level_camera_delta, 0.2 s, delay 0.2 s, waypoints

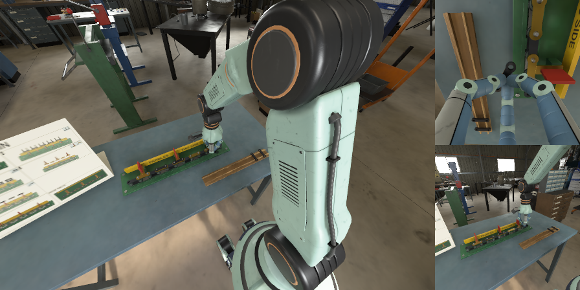R -22 549 406, 0 100 -4, 7 4 100, 0, tips 0 -11 146, 6 3 146, -6 3 146. Base. Head -28 52. Camera 643, 0 79 62, 100 0 0

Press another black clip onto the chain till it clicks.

R416504507497443503499t500506497i491495494m509495495 B500500500 E502500
